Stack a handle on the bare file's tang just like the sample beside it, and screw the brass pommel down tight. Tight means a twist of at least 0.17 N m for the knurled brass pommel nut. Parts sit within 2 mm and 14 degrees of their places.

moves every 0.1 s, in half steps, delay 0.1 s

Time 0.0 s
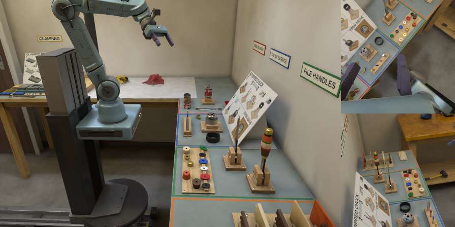C525 R487538509545569443429488430072e383500535

hold
B505500500
B516500500
B528500500
B530500500
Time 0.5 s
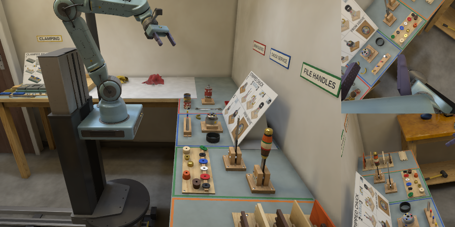C525 R491538508545568443429488430072e386500535

B517500500
hold
hold
hold
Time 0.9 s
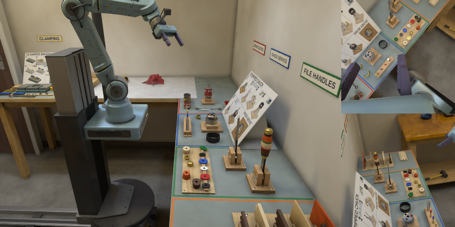C525 R497538508545569443429488430072e394499534

hold
hold
hold
R502500499
R503502498
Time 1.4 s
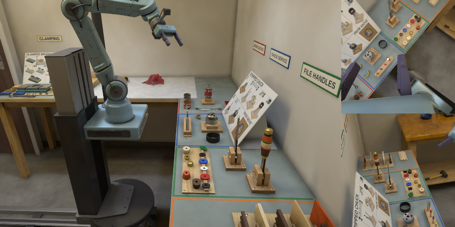C525 R497538508545569443429488430072e393500534

R508506497500498500500
R514508495
R517510493500498503500
R520514491500496503500
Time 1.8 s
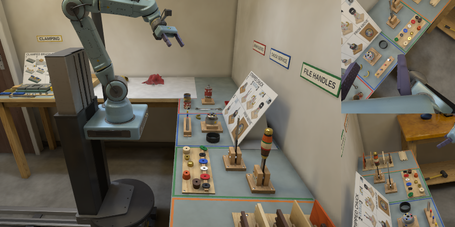C525 R499539507545569443430488430072e395499534

R524516488498494501500e524492510
R529520485498494501500e528492512
R532524483500494503500e533492509
R532528480500494503500e538490505
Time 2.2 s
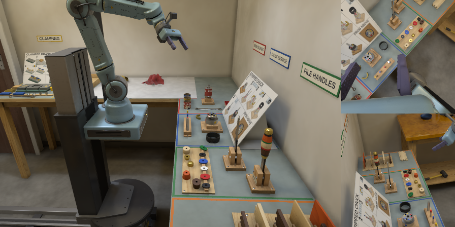C525 R504542505546569444433486427072e400497536

R534528479500494503500e541490506
R537534477500494503500e546492507
R538538474500492503500e548492506
R538540471501492502500e549492505
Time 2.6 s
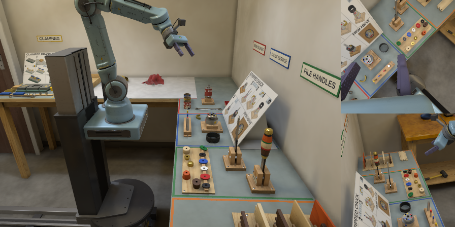C525 R512549500547570446436484425072e410495537

R539542468501492502500e554494504
R538546467500492500500e558496503
R536550465500490500500
R531552461501490502500
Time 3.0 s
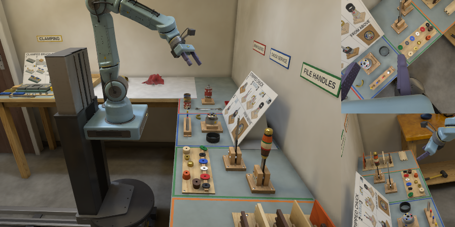C525 R521558493549571449441484421072e422494538

R532556458501492502500
R529558458500492500500
R525560456500492500500
R520560452499492498500
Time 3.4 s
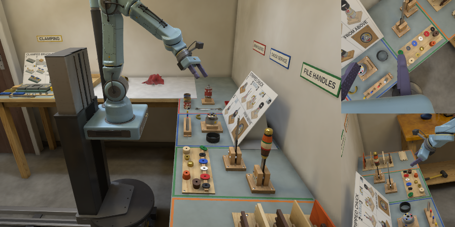C525 R528571485552572453446484417072e437494538

R517560451499492498500
R513560452500492500500
R506562449499492498500
R501560448499492498500e572524481
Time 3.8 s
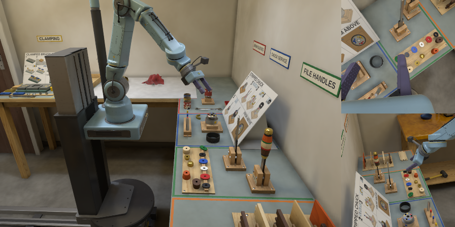C525 R532586472555571456452484414072e457499535

R497560451498490497500
R491560445498492497500
R488558452498492497500
R482554454496492498500e564538470
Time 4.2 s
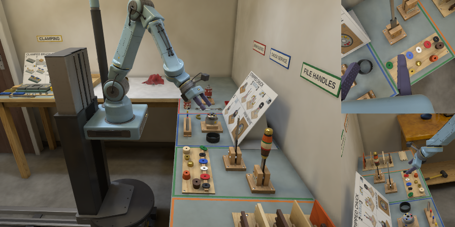C525 R531599462559569459457484411072e472505528

R477554453496492498500e565542472
R476552458497490500500e562544469
R473548461496490498500e555544467
R474540467495490496500e546542468
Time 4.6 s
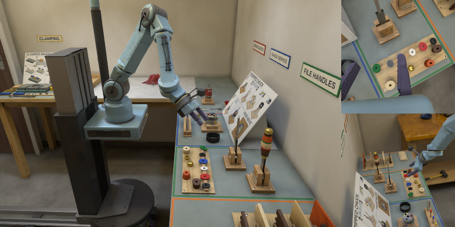C525 R527609453562568461462482409072e482512523

R480530475498490494500e538540471
R486522483503488493500e533534474
R487516492504486492500e527530476
R487514495504486492500e524530476
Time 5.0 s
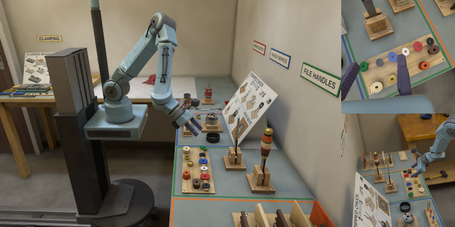C525 R522616447568565465468483407072e491521517

R485514496504488492500e523530477
R484512499504488492500e520528476
R484512501505486494500e518528477
R483512504505486497500e517528479
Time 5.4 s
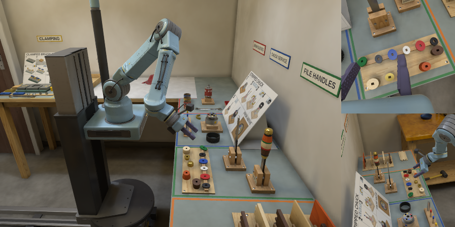C525 R519619446574561474477487404072e496527512

R483512504505488497500e515526480
R483510507505488497500e513526481
R482510505505490497500e512526482
R483510507506490498500e510524483
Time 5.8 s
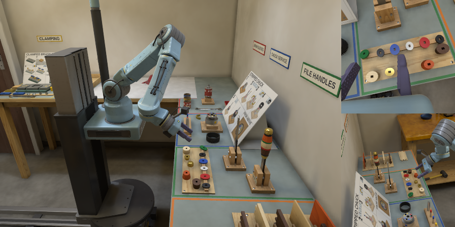C525 R515621447578560484486492401072e500533508

R483508507506490498500e510522483
R485506506506490498500e509518484
R486508507504492499500e507518485
R486506507504494499500e506516488
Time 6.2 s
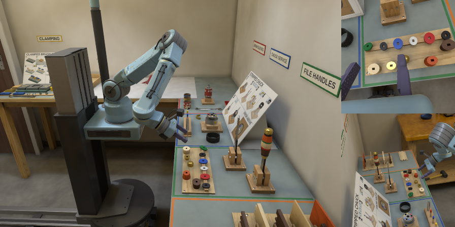C525 R512623449580559492493496400072e502538504

R487506506504494499500e505514489
R489506505503494500500e503512491
R492504506503496500500e503508493
R493502505502496499500e504508495
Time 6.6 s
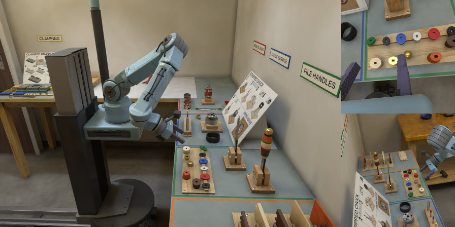C525 R509624450581559497498499400072e503541502

hold
R498500501
hold
hold
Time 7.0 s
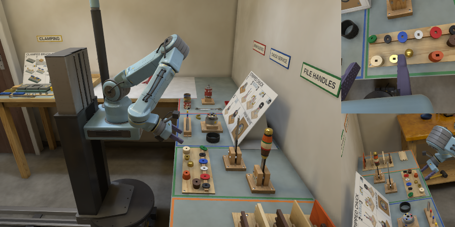C525 R508625450581559499499500400072e503542501

R500504500501500502485
R498514501
R498526504500500500466
R495544506500500500500
